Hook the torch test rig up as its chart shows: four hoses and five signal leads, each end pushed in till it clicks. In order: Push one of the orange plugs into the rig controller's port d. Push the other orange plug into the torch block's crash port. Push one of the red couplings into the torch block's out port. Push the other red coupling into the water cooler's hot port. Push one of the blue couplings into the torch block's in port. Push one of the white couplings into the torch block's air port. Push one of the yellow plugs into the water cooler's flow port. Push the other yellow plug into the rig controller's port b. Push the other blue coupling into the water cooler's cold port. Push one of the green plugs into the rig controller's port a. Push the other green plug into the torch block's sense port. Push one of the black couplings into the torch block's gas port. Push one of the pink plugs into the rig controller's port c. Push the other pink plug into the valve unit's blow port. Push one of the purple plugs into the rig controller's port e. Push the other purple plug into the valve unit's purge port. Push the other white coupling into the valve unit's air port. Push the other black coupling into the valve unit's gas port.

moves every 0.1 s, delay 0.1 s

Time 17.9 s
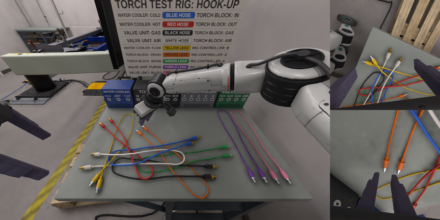C541 R472609352468590529434500425027e557525299 L414579292517598511444500583128e360536227 E498541

R501532500500501500500
R501522501
R500511500
R500503500
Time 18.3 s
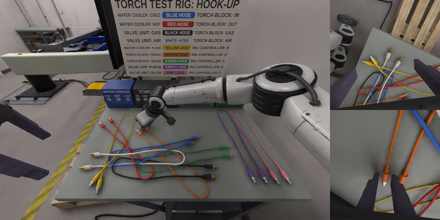C541 R472621352469591529433500426027e555533300 L414579292517598511444500583128e360536227 E498541

hold
R501500500500500500473
hold
R500500500
Re497497500
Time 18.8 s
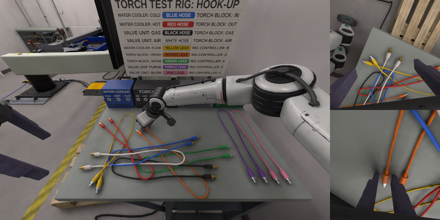C541 R473621352469591529433500426027e556533300 L414579292517598511444500583128e360536227 E498541

hold
hold
hold
hold
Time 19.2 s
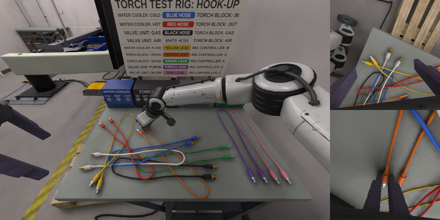C541 R472621352469591529433500426014e555532300 L414579292517598511444500583128e360536227 E498541

hold
hold
hold
hold
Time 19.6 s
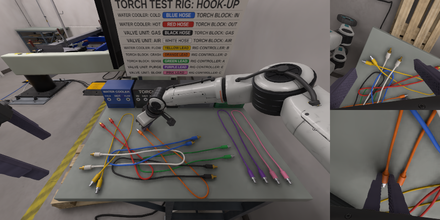C541 R472621352469591529433500426014e555532300 L414579292517598511444500583128e360536227 E498541

hold
hold
R501482501
R506464502500501500500
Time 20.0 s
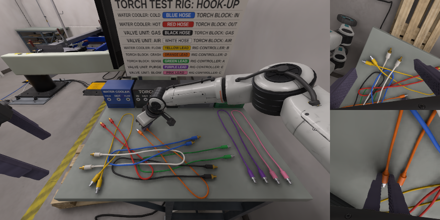C541 R472621352469591529433500426014e555532300 L414579292517598511444500583128e360536227 E498541

R525461506500507500500e522473496
R545468510500512500500e533473494
R558475513500515500500e540476491
R562481514500517500500e540481489
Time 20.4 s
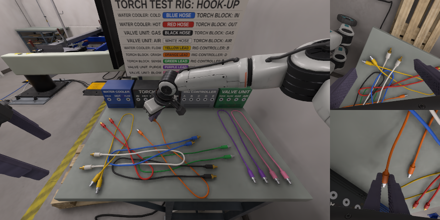C541 R490604356473590534422501437014e569519297 L414579292517598511444500583128e360536227 E498541

R563485515500518500500e538486488
R564488515500518500500e536489487
R565491516500517500500e533492486
R565495517500517500500e530496487
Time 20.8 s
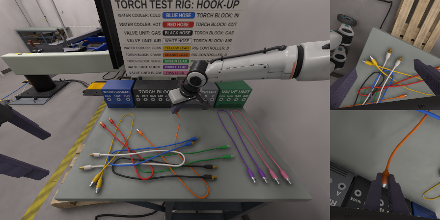C541 R514599362481590540410500457014e582515293 L414579292517598511444500583128e360536227 E498541

R565499517500518500500e527500488
R565502518500518499500e523502489
R564504519500517499500e523511491
R559505521501517500500e520515493
